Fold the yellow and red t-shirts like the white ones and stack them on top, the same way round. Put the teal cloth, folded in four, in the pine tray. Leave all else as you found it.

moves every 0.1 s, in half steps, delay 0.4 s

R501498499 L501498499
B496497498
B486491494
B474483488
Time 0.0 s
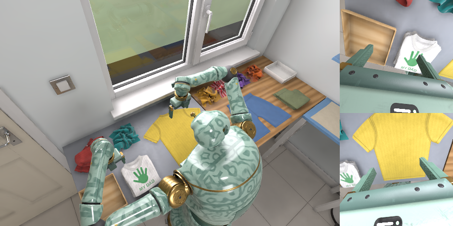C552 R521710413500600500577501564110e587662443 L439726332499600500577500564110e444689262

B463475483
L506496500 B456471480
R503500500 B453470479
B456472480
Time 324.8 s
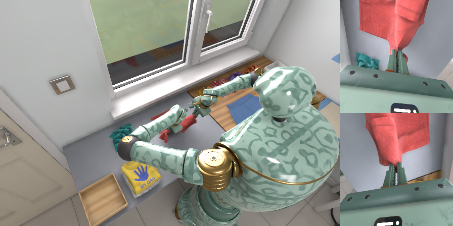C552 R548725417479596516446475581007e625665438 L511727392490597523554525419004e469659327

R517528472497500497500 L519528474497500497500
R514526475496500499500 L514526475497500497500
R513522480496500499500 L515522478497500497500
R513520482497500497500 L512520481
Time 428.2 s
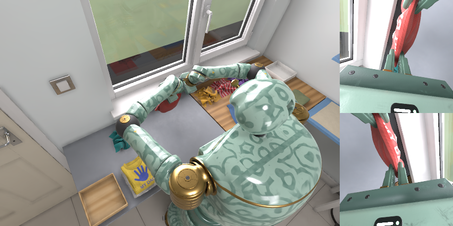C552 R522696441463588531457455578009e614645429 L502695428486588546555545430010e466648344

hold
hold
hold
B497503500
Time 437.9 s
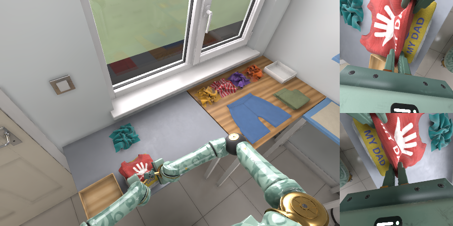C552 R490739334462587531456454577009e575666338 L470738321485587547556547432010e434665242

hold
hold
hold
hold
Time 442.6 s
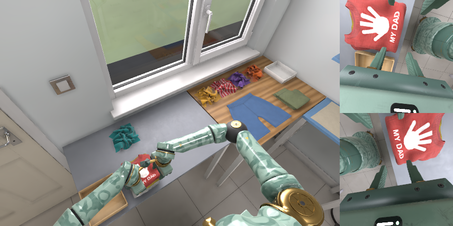C552 R494723328485599494444497583050e572654345 L474722314511599512557503418050e429652248

B526499499
B526499500
B527500500
B527500499
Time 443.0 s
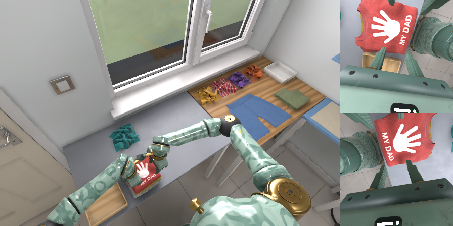C552 R490723335485599494444497583050e568654352 L469722322511599512557503418050e424652255

B526500499
B526500499
B526499499
B524499500
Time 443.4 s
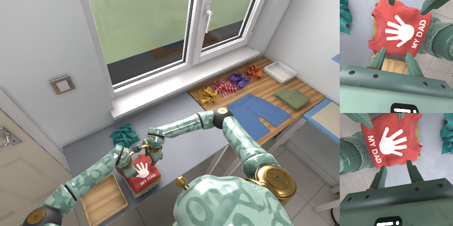C552 R484723345485599494444497583050e562654362 L463722331511599512556503418050e418652265

B522500500
B520500499
B518500499
B515500500
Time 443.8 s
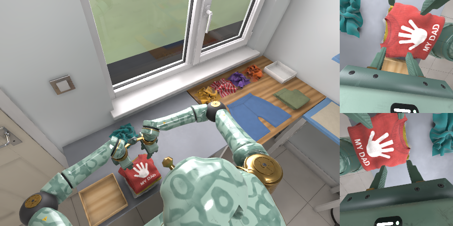C552 R478723354485599494445497583050e556654371 L458722340512599512556503417050e412652274

B513500500
B510500500
B507500500
hold
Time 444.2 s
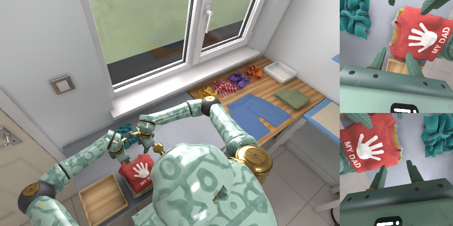C552 R474723361485599494445497583050e552654378 L453722347512599512556503417050e407652281

hold
hold
R496496510 L492496509
R490494526501500499496 L483496522499500501496
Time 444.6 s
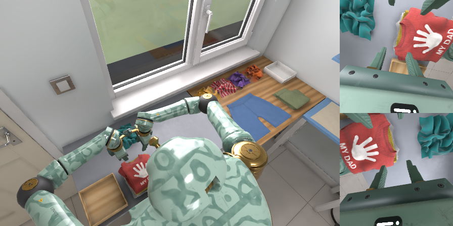C552 R471723364485599494445497583050e549654381 L451722350512599512556503417050e405652285

R485490540 L473492532
R484488548501500496497 L469490540499500504497
R480486555 L463488547499500504500
R477486561503500497497 L460488550499500504497
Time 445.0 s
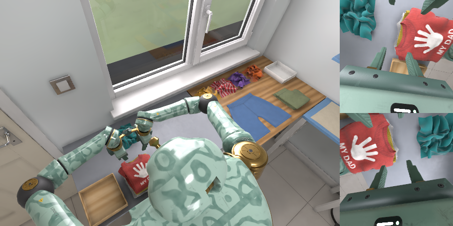C552 R471723365485599494445497583049e549654381 L450722352511599512556503417048e405652285

R476486565503500497500 L457488553499500504500
R475486564504500496500 L457488553499500504500
R477488558 L460488547499500504500
R480488552503500497496 L464488543499500504496
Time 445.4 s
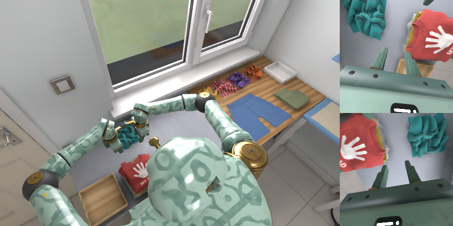C552 R467721376487599495445497583040e545651381 L443720360509599510556503417040e408650289

R485490543 L471490535
R487492532 L479494527500500503500
R492494517503500500500 L489496515
hold
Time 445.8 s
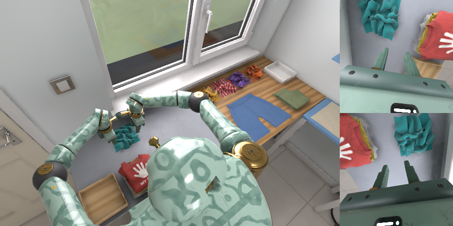C552 R462718389490599497445497583036e538649379 L434718370507599508556503417036e413648296

L500498500
R501500499
hold
R500510500e500508503 L500508500e499508501
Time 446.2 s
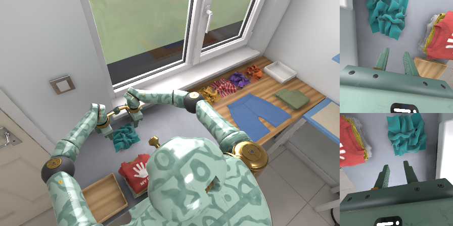C552 R459717395491600498444497583036e533648377 L430717375506600507556503417036e418648300

R500524500e500522506 L501524499e494522503
R500540500e502538510 L501540499e492536503
R500550500e502546510 L500550500e490546505
R501546499e501546511 L500548500e490544505
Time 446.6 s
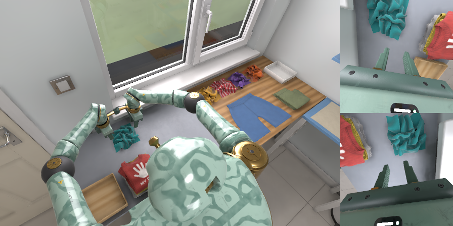C552 R459717395491600498444496583036e533648377 L430717375505600508556503417036e418648300

R503540500e502540513 L500540500e490540505
R501534499e502536513 L500534500500500500500e487536505
R500536500e501538514 L501536499e486538504
R500538500499500499500e501542514 L500540497e486542504
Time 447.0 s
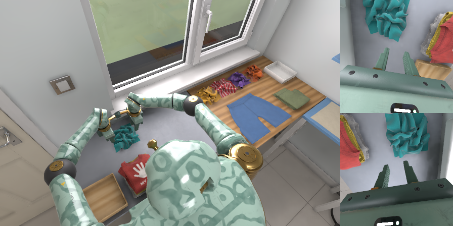C552 R459726395491600498444497583036e533655378 L430726375505600508556503417036e416654301

R500538500e504542514 L499538499e486542504
R501536499e505542515 L500536500e485542505
R501538499e506542517 L503538500e485542505
R501536499501500501500e508542518 L501536499e482542502
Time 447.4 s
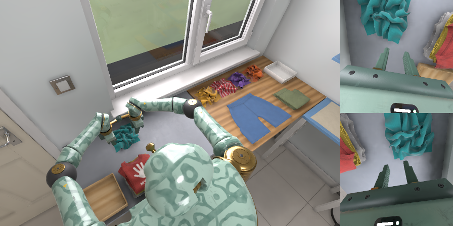C552 R459734395491600498444497583036e533663381 L430734375505600508556503417036e414663301

R500522500e508534518 L500522497e482532502
R500504500e505516510 L501504499e489516501
hold
hold
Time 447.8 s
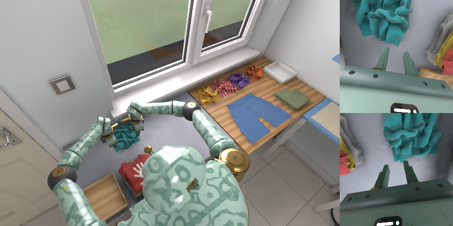C552 R459743395491600497444497583036e534672384 L430743375505600508556503417036e411671302

hold
hold
R503506497500500500497 L499506501
R506510497501500499491 L500510503499500501500
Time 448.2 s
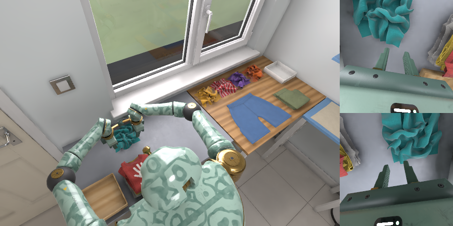C552 R459744395491600498445496583036e535676386 L430744375505600508556503417036e408676302

R507514495 L502516504
R507518495500500497493 L502520507499502501500
R507522495500500497500 L502522507497502503500
R507522495501500496494 L502522507497500503500
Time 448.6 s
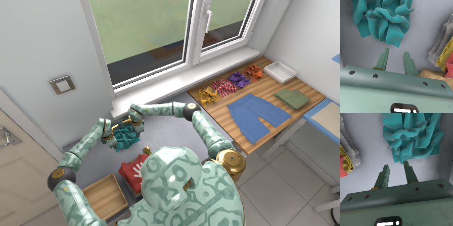C552 R460745394491600498444497583027e535676386 L430745375505600507556503417036e408676302

R507524498501500496500 L500522506
R504526498 L499522504499500501500
R503528500 L500520503
R503528500 L500518503
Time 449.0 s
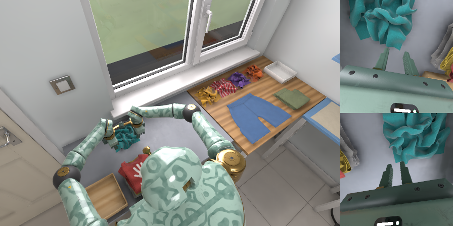C552 R461749394493600498444497583014e535678386 L430749377504600505555502417036e411678305

R501528501 L500516503
R499524501500500500503 L500516503
R499520501 L501514501
R499514501500500500505 L500512500
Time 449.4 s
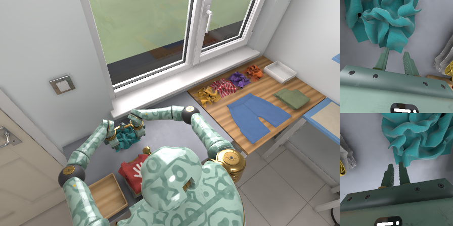C552 R462755394495600499444498583014e534681385 L430754378503600504555502417036e414680306

R497510506 L499510501
R495508506500500500504 L499510501
R495504509 L500510500
R493502507500500500505 L500508500
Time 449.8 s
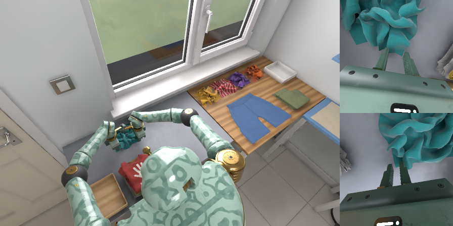C552 R462760394495600499444498583020e533684384 L430757379503600505555502417036e416683307

R493500507 L500506500
R496500507500500500503 L501504499
R497500506 L501504499
R497500506 L500502500500500500497
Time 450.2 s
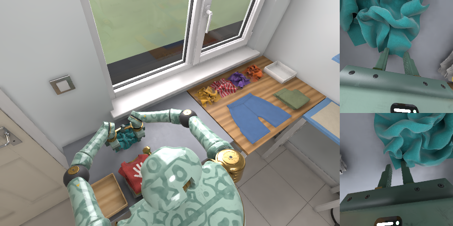C552 R461761396495600498444498583029e531685383 L430760379503600505555502417036e417684307

R497500503 L500502500500500500496
R497500503
L501500499500500500503
R500498500500500500503
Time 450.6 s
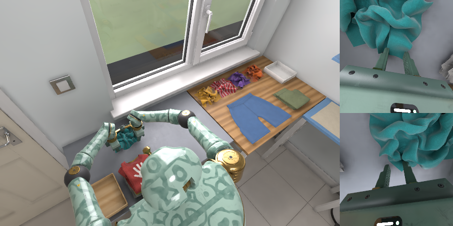C552 R459761397495600498444499583032e529685382 L430761379503600505555502417034e417685307

hold
hold
hold
hold
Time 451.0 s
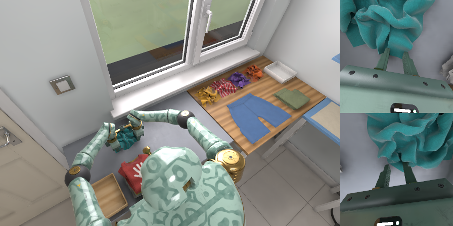C552 R459762398495600498444499583032e529685381 L430761379503600505555502417035e418685308

R501498501501496501500
R501494501503488503495
R502492504503482503500
R502492504502478504496
R503492506502474504500
R502490507503470506496
